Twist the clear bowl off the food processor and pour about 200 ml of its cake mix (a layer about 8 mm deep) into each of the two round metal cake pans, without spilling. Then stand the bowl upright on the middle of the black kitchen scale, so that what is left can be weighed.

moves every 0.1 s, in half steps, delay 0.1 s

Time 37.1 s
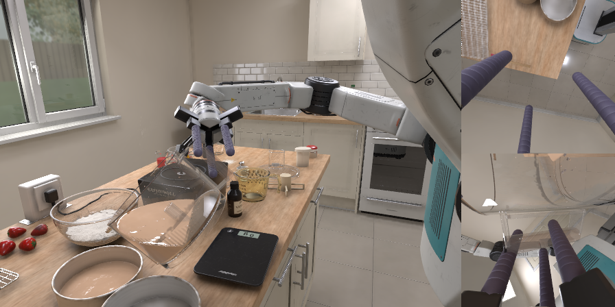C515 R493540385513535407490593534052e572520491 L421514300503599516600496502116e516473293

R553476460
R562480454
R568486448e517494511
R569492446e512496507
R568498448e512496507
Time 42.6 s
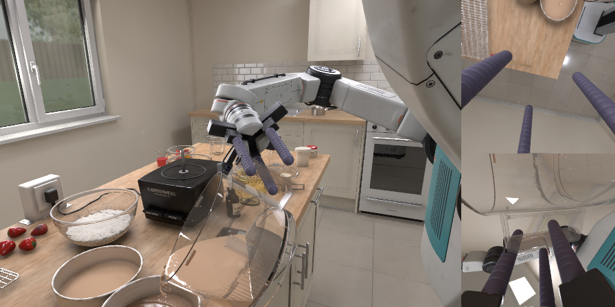C515 R515538357521532408515592535052e571513487 L421514300503599516600496502116e515474293

R522500502501500517500
R521502504500500519500
R521500504500500519500
R522500502500500519500
R516500501501500517500
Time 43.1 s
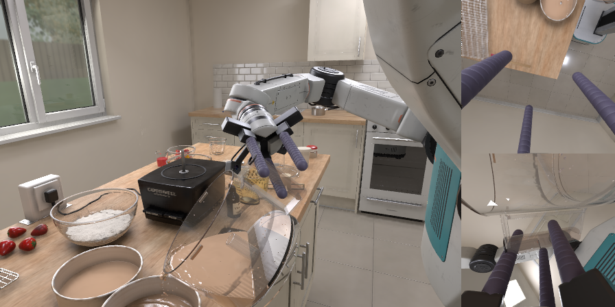C515 R520540357516534407504594535051e574513490 L421513300503599516600496502116e516473293

R511498502
hold
R505496503500500507500
R503494502
R503494502
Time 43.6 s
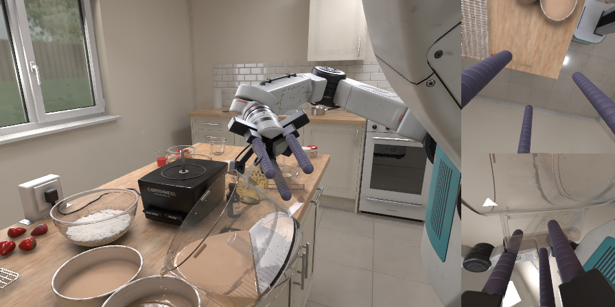C515 R522541357515535408500594535051e576513492 L421514299503599516600496502116e515473293

R507496504500500512500
R513498510499500516500
R520500517501500522500
R527506521502500527500
R532512527501500532500
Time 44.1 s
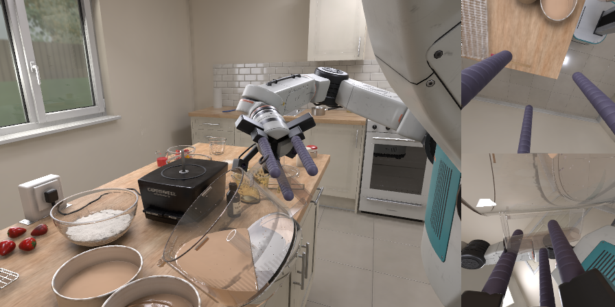C515 R524542360511536407492593535051e579514494 L421514300503599516600496502116e515473293

R536516532501498536500
R536520537501498536500
R533524537501498536500
R531530541501498536500e558538536
R531532545502500539500e564542533
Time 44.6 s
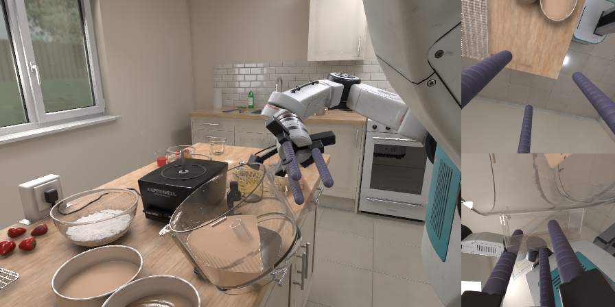C515 R532549368501538407466587535051e592519503 L421513300503599516600496502116e515474293

R528536550502500539500e571546533
R524540555502498539500
R519548564503498537500
R516552572503500537500
R514556575501500536500
